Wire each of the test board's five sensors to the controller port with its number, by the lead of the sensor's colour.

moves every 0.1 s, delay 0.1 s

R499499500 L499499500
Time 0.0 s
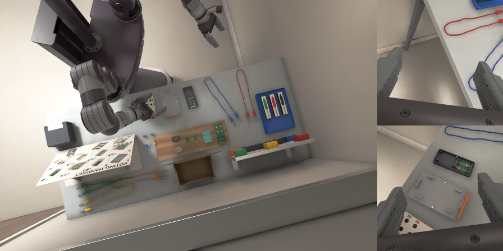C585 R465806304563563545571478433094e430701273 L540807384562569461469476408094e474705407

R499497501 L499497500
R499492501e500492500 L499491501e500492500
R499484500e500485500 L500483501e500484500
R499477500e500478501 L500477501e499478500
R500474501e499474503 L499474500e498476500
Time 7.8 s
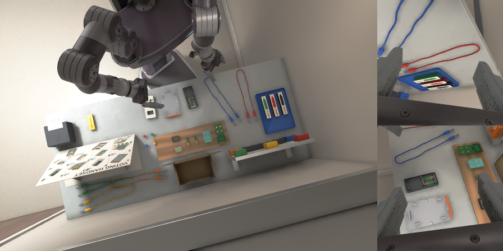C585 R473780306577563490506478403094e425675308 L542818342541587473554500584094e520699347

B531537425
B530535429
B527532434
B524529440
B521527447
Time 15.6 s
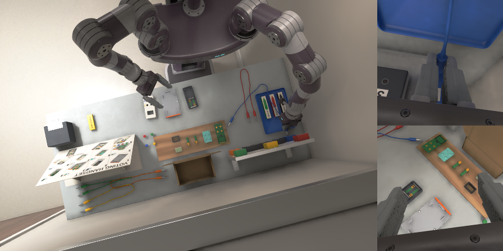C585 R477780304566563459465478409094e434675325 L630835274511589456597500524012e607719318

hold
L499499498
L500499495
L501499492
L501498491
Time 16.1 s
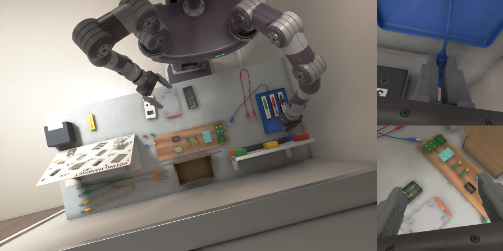C585 R477780305566563459465478409094e434675325 L630835273511590457597500524012e607719318

L501498491498501500500
hold
L501499491
hold
L501499492499501500500
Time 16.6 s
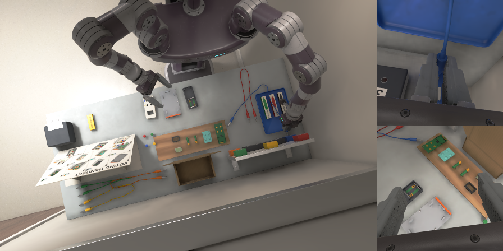C585 R477780305566563459465478409094e434675325 L630835273510590457597500524012e607719317

L499498496502501501500
L498497501504501501500
L499497499503501501500
L499498495
L500498492
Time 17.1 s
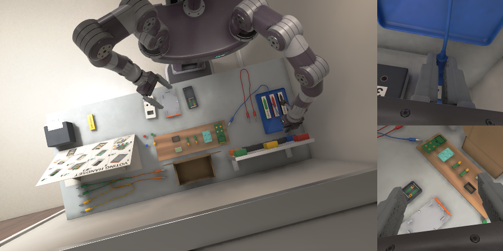C585 R477780304566563459465478409094e434675325 L630834272509592462597500524012e608717315

L501498491
L501498492
hold
hold
L502498491
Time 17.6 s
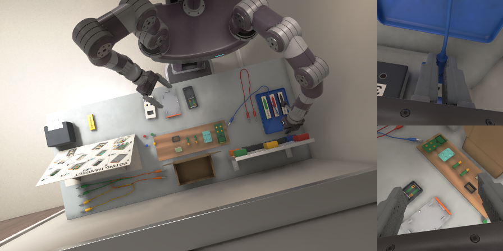C585 R477780305566563459465478409094e434675325 L630834270509592462597500524012e608718314

L504499487
L505499484
L505499482
L505498482
L505498482
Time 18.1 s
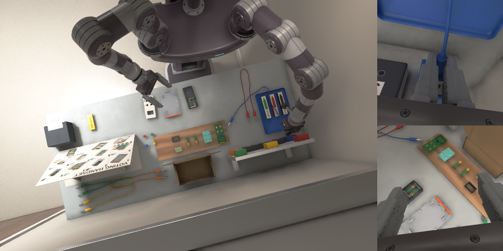C585 R477780305566563459465478409094e434675325 L631834268508593464597500524012e608719312

hold
L503498487
L502499491
L501499496
L500499499
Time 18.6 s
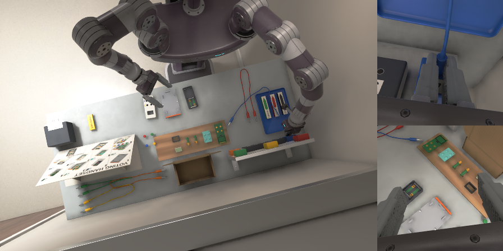C585 R477780305566563459465478409094e434675325 L631834267509592463597500523012e608719312

L499499501
L499499502
hold
hold
L499500501500500500514
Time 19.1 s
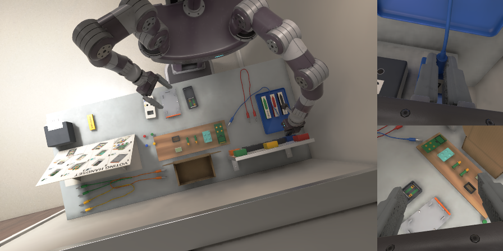C585 R477780304566563459465478409094e434675325 L631834267509592461597500523012e608718313

hold
hold
hold
L498497502500501500500
L490487509499503500500
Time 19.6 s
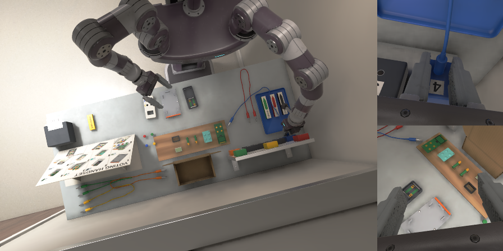C585 R477780304566563459465478409094e434675325 L631834268509592462597500523026e608718313

L479479516498506500500
L465483521497511500500
L454494522496515500500
L449500522496517500500
L448502522496517500500
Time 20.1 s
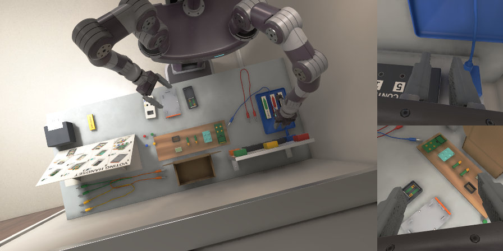C585 R477780305566563459465478409094e434675325 L615829276502590456600501505026e603711317

L448502522496517500500
L448502522496517501500
L448501523496517501500
L448502524496518502500
L449502523496517502500
